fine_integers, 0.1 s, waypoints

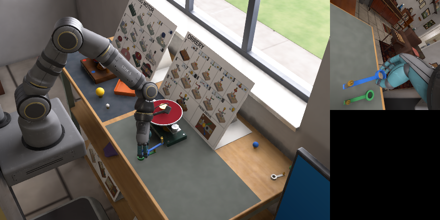R 343 -227 79, 1 0 -100, -68 -73 0, 23, tips 12 19 104, 21 55 106, 5 55 105. Base. Camera -42 -1007 1043, 38 64 -66, 86 -52 0
34345,-22720,7860,-29230,11491,-128,2345,1238,1926,10446,2076,5530,10563,462,5532,10509,0,0,0

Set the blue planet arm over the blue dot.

35409,-18654,11005,-30288,8235,3,937,1346,3294,10083,1935,4729,10354,457,4910,10300,35,-112,-1
